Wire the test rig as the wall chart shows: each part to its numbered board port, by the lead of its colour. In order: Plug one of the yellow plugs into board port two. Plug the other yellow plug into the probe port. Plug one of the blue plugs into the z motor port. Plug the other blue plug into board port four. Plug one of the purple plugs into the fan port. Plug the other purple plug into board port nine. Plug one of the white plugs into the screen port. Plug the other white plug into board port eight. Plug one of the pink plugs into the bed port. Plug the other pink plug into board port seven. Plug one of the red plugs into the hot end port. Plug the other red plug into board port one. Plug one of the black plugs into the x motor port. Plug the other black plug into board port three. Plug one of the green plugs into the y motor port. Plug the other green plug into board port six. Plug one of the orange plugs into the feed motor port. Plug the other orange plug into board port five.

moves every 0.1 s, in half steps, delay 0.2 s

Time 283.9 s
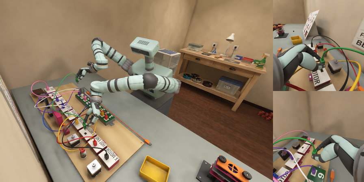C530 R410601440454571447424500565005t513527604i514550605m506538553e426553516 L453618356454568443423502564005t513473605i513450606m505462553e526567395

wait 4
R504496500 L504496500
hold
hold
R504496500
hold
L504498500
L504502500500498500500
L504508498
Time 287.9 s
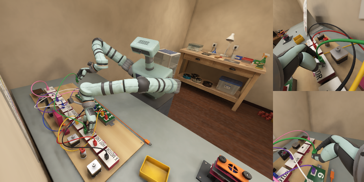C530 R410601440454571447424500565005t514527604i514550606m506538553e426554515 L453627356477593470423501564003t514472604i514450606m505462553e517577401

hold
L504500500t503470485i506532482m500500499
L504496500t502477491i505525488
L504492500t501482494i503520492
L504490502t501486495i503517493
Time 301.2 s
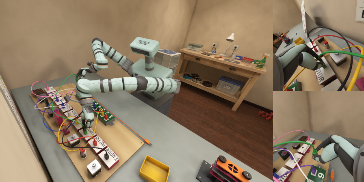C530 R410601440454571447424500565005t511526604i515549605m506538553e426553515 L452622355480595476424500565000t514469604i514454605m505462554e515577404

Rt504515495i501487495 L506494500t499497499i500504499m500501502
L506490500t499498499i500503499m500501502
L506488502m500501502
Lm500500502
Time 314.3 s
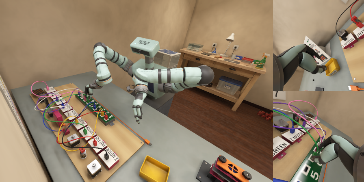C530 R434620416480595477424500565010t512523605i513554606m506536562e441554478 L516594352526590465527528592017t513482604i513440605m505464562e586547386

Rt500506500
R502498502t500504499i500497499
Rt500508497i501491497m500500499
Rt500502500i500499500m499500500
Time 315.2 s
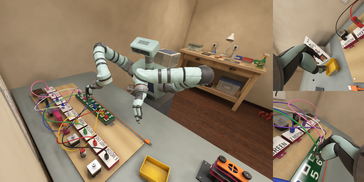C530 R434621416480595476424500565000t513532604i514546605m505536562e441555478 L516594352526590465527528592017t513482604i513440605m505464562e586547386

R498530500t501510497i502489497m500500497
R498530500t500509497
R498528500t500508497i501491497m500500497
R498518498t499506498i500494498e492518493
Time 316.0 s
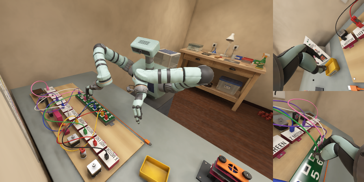C530 R434622417480595477424500565000t513531604i514545605m505537555e440556478 L516595352526590465527528592017t513482604i513440605m505464562e585547386

Rt500502500i500498500m500499503
R502504502m500499503
R502500502t500503499i500497499
R502498502
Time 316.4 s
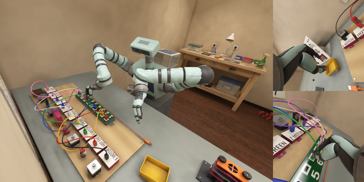C530 R434622417480595476424500565000t513531605i514546606m505536558e440556478 L516594352526590465526528592017t513482604i513440605m505464562e586547386

R502492502
R502490502i501497499m500500501
R502488502t500502500
R502488502
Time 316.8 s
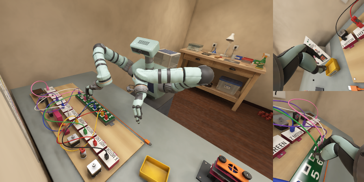C530 R434621416480595477424500565000t513531604i514547606m505536559e440555478 L516594352526590465526528592017t513482604i513440605m505464562e586547386

Rm500500501
hold
Ri500498500
hold
hold
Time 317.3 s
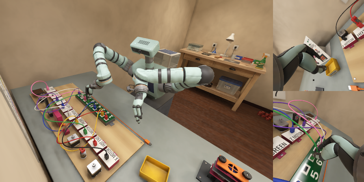C530 R434620416480595477424500565000t513532604i514546606m505536560e441555478 L516594352526590465527528592017t513482604i513440605m505464562e586547386

Rt500497500i500502500m500500501
Rt500491500i499509500m500500502
Rt500488500i499513499
Rt500489500i499512499
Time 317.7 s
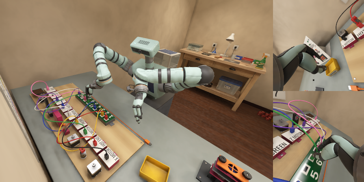C530 R434620416480595477424500565004t513527605i514551606m505536562e441555478 L516594352526590465527528592017t513482604i513440605m505464562e586547386

hold
hold
hold
hold
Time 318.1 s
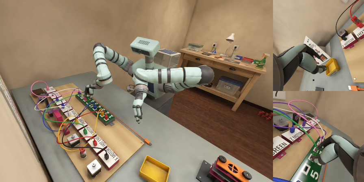C530 R434620416480595477424500565017t513518604i513560605m505536562e441555478 L516594352526590465527528592017t513482604i513440605m505464562e586547386

R502494504
R505490508
R515478519
R522466528
R518460531506494500500
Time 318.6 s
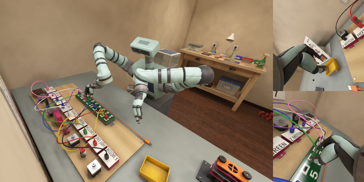C530 R435619417480595477424500565018t513518604i513560605m505536562e441553480 L516594352526590465527528592017t513482604i513440605m505464562e586547386

R510460533512486501500
R494468530522476501500
R476474526530466502500
R468478524534462502500
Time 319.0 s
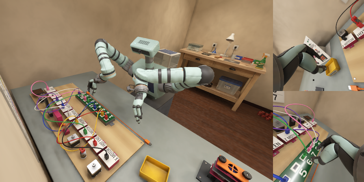C530 R438611424481596481419496559018t513518604i513560605m505536562e443546485 L516594352526590465526528592017t513482604i513440605m505464562e586547386

R466480524536460502500
R468480524536458502500
R468480524536460502500e493496522
R468480524536460502500e486502523
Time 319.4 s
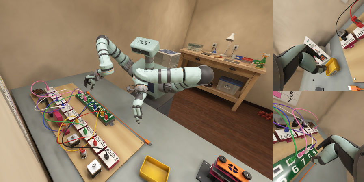C530 R431607430482598501406482529018t513518604i513560605m505536562e444541491 L516594352526590465527528592017t513482604i513440605m505464562e586547386

R468482524536460502500e484504525
R468480524536460502500e482504527
R470480524536458502500e484502527
R470480524536458502500e482506531
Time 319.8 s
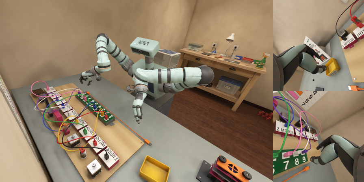C530 R422602436475594524403477489018t513518604i513560605m505536562e440541498 L516594352526590465526528592017t513482604i513440605m505464562e586547386

R470482526536460502500e484506531
R470484526536460502500
R470482524536460502500
R470482524534460502500
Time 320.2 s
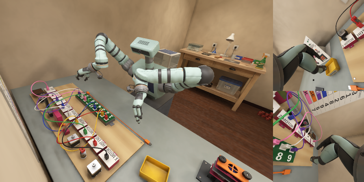C530 R416599440464586538411482457018t513518604i513560605m505536562e438541506 L516594352526590465527528592017t513482604i513440605m505464562e586547386

R472482524534460502500e479516539
R478486523528468502500e478518531
R483490517520478499500
hold
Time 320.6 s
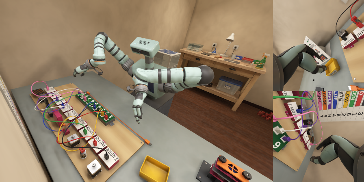C530 R409595446450574546429495430018t513518604i513560605m505536562e434543514 L516594352526590465527528592017t513482604i513440605m505464562e586547386

R500496504502498500500
hold
hold
B499500500
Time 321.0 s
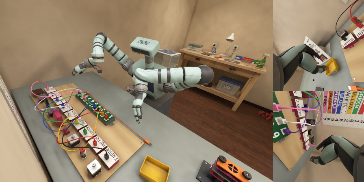C530 R407594447447571547434500425018t513518604i513560605m505536562e434543516 L516594352526590465527528592017t513482604i513440605m505464562e586547386

B491497500
B476493500
B463490500
B458488500
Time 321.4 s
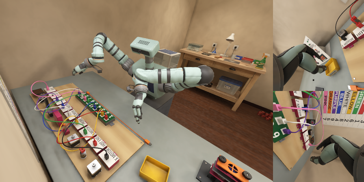C530 R408595448447571547434501425018t513518604i513560605m505536562e436543521 L517596353526590466527527592017t513482604i513440605m505464562e588547391

B460488500
B471492500
B487496499
hold
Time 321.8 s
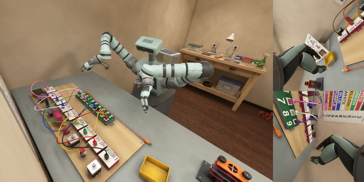C530 R417593468447571546434499425018t513518604i513560605m505536562e443543536 L526593373525590465526529592017t513482604i513440605m505464562e595547406

hold
hold
hold
hold
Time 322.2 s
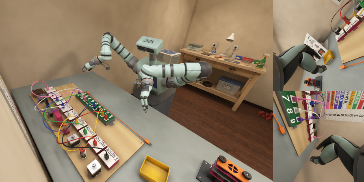C530 R416596466447571547434501425018t513518604i513560605m505536562e443543537 L524596371526590466527527592017t513482604i513440605m505464562e595547406

hold
hold
hold
hold
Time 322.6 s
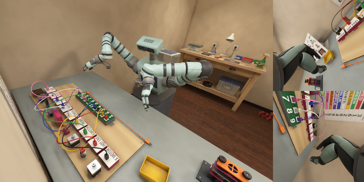C530 R417594468447571546434500425018t513518604i513560605m505536562e443543537 L526594373526590465527528592017t513482604i513440605m505464562e595547407

R508518497t500498500i500502500 L506514498499506490500t500502500i500498500
R515546489498500502500t500492500i500508500 L509536491499514480500t500507500i500493500
R520576477t500487500i500513500 L511562479500524468500t500510500i500490500
R524598470498500502500t500485500i500515500 L516580473501530460500
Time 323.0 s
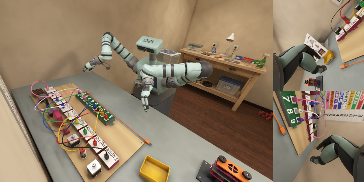C530 R417598467447571546434500425019t513517604i513562605m505536562e443544534 L526597372529589464531527591019t512483604i513439606m505464562e594548406

R528604470496500504500 L516586471501532458500
R526596474 L518584473501530458500
R519574483498498500500 L517580479500524468500
R513550491 L513572483499516480500
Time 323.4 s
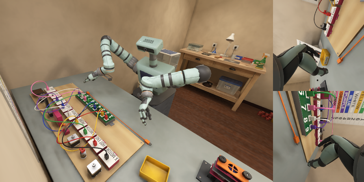C530 R423622459445570545434497425043t513502605i513578605m505536562e441551518 L530617365548576455559510580032t512491604i513430606m505464562e592553402

R506524496 L509548489499508490500
R502506500 L506526494
L504510500
hold
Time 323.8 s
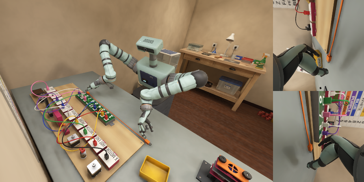C530 R425630458445571545434496425044t513501604i513578605m505536562e441555513 L532629361552570451566503575032t512492604i513430605m505464562e589558399

hold
R500498502
hold
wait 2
R502500504 L502500498
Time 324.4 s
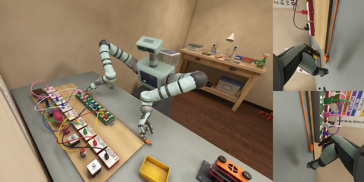C530 R425630458445571544434496425044t513501604i513578605m505536562e441555513 L532630361552571451566504575032t512492604i513430605m505464562e589558399

R502504504 L502504496
R502512502500498502500 L502510494
R502516502 L502514494500502500500
R502516502 L502516498
R500512502 L502512500
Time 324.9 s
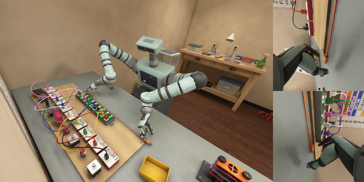C530 R425632458444570544435496424044t513501604i513578605m505536562e441556512 L533632360551571451566504575032t512492604i513430605m505464562e589560398

R500506502 L502504502
hold
hold
hold
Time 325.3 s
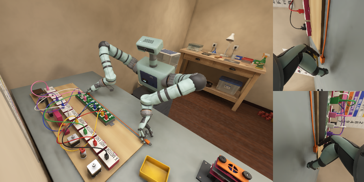C530 R425635458444570544435496424044t513501604i513578605m505536562e440557511 L533635360551571451566504575032t512492604i513430605m505464562e588561397

Rt500505500i500493500 Lt500493500i500505500
R500498502t500511500i500488500 L500498502t500487500i500511500
Rt500511500i500487500 Lt500487500i500511500
Rt500510500i500488500 Lt500489500i500512500
R502498502t500509500i500488500 Lt500490500i500513500
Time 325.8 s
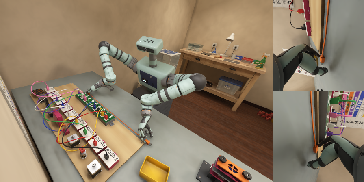C530 R425635458444570544435496424033t513507605i513569605m505536562e440557511 L533635360551571451566504575021t512484605i513437606m505464562e588561397

Rt500509500i500488500 Lt500499499i500504499
Rt500509500i500488500 Lt501494498i502508497m500500499
Rt500510500i500495500 Lt501488497i502513496m500500497
Rt500508500i500497500 Lt501484496i502515496
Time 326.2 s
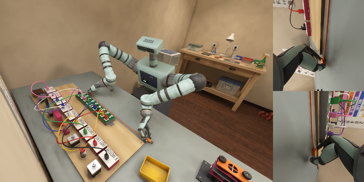C530 R425635458444570544435496424015t513518605i513555605m505536562e440557511 L533635360551571451566504575007t513475604i513448605m505464562e588561397

Rt500504499i501494499 Li502513496m500500497
Rt501507497i502488496m500500498 Lm500500497
Rt501512496i503483494m500500497 Lt503492498i502510497
R500498500t501513496i502486495 L502504498500498500500t502492497i501508497m500500497
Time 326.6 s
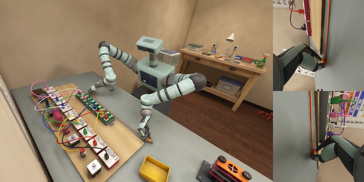C530 R425635458444570544435496424006t513525605i513550606m505536562e440557511 L533634360551571451566504575000t511468603i514454604m505463558e588561397

R498500498500502500500t501514495m500500497 L500506498500494500500t503491497i502509497
R496502496500506500500 L498508496500492500500t503490496i502509496m500500498
R494502494500508500500m500500497 L498512496500494500500m500500498
R492504493500508500500t503514496 L500512496500496500500
